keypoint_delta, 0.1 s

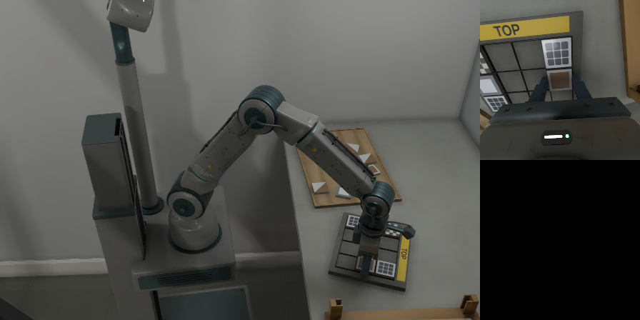R 311 1061 931, 0 100 0, -32 0 -95, 49. Base. Camera 1096, -2 61 80, 100 3 0

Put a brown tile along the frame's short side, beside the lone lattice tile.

R500501500504500511496500488 B500500500
